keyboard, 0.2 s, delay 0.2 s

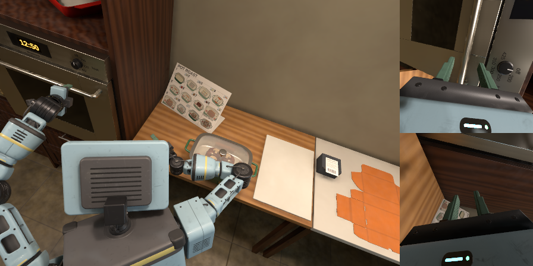R -80 1031 771, -59 9 80, -38 -91 -18, 34. L -447 775 775, -4 45 89, 16 -88 45, 55. Base. Camera 2081, 12 77 63, 99 -15 0

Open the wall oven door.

L> d1 f13 w25 x9
